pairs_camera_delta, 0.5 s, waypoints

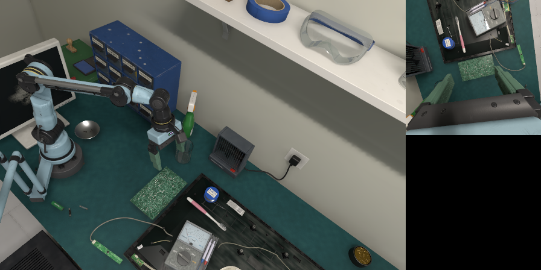R -108 68 859, 4 77 64, -64 51 -58, 94. Camera 1010, 16 -61 -78

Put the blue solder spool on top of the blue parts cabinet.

position x=+116 y=+98 z=+130 rotation rx=-2.7 ry=+1.2 rz=-11.7 grip=-15
